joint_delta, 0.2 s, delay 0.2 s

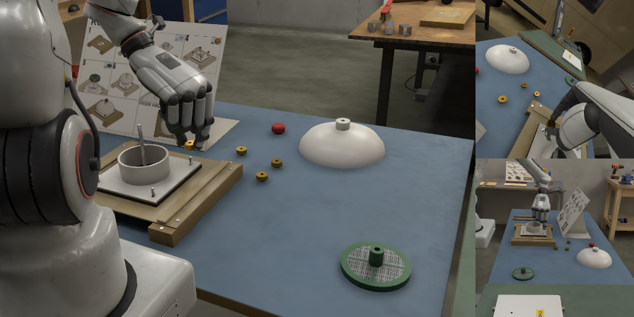R joints -30 20 112 -58 87 115, 499 104 105, 1 -1 -100, -6 -100 1, 7, tips 22 47 176, 23 86 178, 9 64 90, -14 60 80, -31 60 72. Torso joints 522. Base. Camera -228 -405 526, 77 43 -47, 46 -89 -4

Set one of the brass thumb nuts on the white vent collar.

R501511497513494505493t501512496i501488496m500499501r500500500l501500500 B500500500
